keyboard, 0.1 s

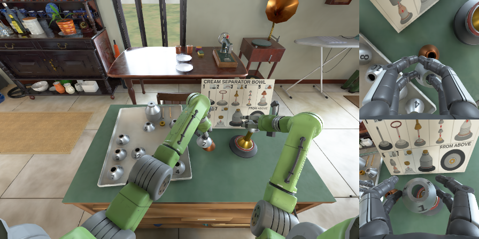R 349 516 481, -16 70 70, 98 17 5, 77, tips 18 -51 147, 18 42 146, -18 45 146, -18 -47 147. L 118 607 488, 19 96 20, 77 -2 -63, 0, tips 18 4 146, 18 -9 146, -18 -9 145, -18 10 145. Base. Camera 710, 0 72 70, 100 0 0

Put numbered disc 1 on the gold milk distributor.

R> d1 f12 s1 x1 L> d9 f4 w3
